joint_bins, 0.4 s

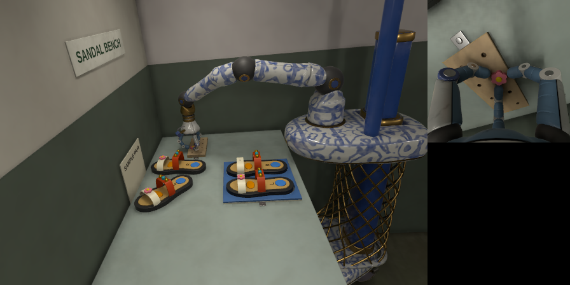R joints -8 72 -38 61 43 60 29, 652 -107 16, 0 1 -100, 50 -87 0, 33, tips 0 -25 133, 21 12 133, -21 12 133. Torso joints 571. Base. Camera 447 1107 638, 7 -89 -44, -100 -4 -9

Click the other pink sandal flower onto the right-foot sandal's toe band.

128 128 128 128 128 128 128 18 128 130 128 126 127 128 130 127 128 128 128 128 128
